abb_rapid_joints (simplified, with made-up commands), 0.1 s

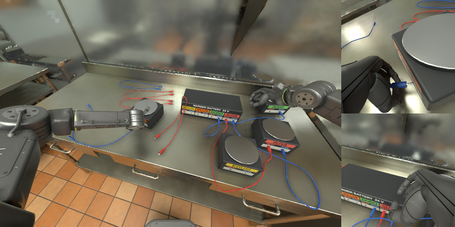R joints 92 81 -93 104 81 -40 58, 560 -355 211, 21 50 -84, 94 -34 3, 8, tips 15 24 90, 15 54 92, 6 36 62, -8 34 55, -18 33 50. L joints 85 37 -111 100 45 -76 149, 568 174 27, 26 -28 -92, -45 -88 14, 0, tips 7 -32 89, 16 -46 92, 6 -37 53, -9 -36 47, -19 -35 43. Torso joints 793. Base. Head 0 45. Camera 134 1 566, 71 0 -71, 0 -100 0
T_ROB_R: MoveAbsJ [91.7,80.8,-92.6,103.7,80.9,-40.3,58.0], v10, fine, tool0;
T_ROB_R: g_MoveTo 8.4;
T_ROB_R: Set_thumb [14.7,24.3,90.1];
T_ROB_R: Set_index [14.5,54.3,91.5];
T_ROB_R: Set_middle [5.7,36.2,62.4];
T_ROB_R: Set_ring [-8.4,33.8,55.3];
T_ROB_R: Set_little [-17.5,33.0,50.1];
T_ROB_L: MoveAbsJ [84.7,36.8,-111.1,99.9,45.1,-75.9,148.8], v10, fine, tool0;
T_ROB_L: g_MoveTo 0.0;
T_ROB_L: Set_thumb [7.3,-31.7,89.1];
T_ROB_L: Set_index [15.8,-46.4,91.8];
T_ROB_L: Set_middle [5.7,-37.5,52.8];
T_ROB_L: Set_ring [-8.6,-36.0,46.8];
T_ROB_L: Set_little [-18.7,-34.9,42.8];
Set_torso [793.2];
Set_base [0.0,0.0,0.0];
Set_head [-0.1,44.9];

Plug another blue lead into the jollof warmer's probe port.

T_ROB_R: MoveAbsJ [91.7,80.8,-92.6,103.6,81.1,-40.2,57.9], v10, fine, tool0;
T_ROB_R: g_MoveTo 9.0;
T_ROB_R: Set_thumb [14.8,24.2,90.0];
T_ROB_R: Set_index [14.0,54.1,91.4];
T_ROB_R: Set_middle [5.7,36.4,62.1];
T_ROB_R: Set_ring [-8.5,33.8,55.5];
T_ROB_R: Set_little [-18.0,33.1,49.4];
T_ROB_L: MoveAbsJ [84.7,36.3,-111.0,99.5,45.3,-76.0,148.7], v30, fine, tool0;
T_ROB_L: Set_thumb [17.9,-51.2,76.0];
T_ROB_L: Set_index [20.5,-26.5,74.9];
T_ROB_L: Set_middle [5.7,-37.5,52.7];
T_ROB_L: Set_ring [-8.7,-36.1,46.5];
T_ROB_L: Set_little [-18.2,-34.9,43.7];
Set_head [-0.1,45.0];
